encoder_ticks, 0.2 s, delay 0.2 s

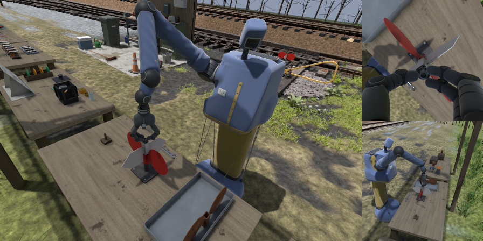R joints 135 23 -140 112 -49 27 -148, 722 -155 260, 0 0 -100, 75 -67 0, 14, tips 0 -20 159, 15 18 160, -15 17 161. Torso joints 624. Base. Camera 1203 503 945, -63 -54 -56, -68 73 6
3585,2313,452,3326,1491,2359,370,14,0,-20,159,15,18,160,-15,17,161,624,0,0,2048

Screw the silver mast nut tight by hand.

3584,2313,454,3327,1490,2358,373,7,0,-20,159,15,10,160,-15,9,160,624,0,0,2048
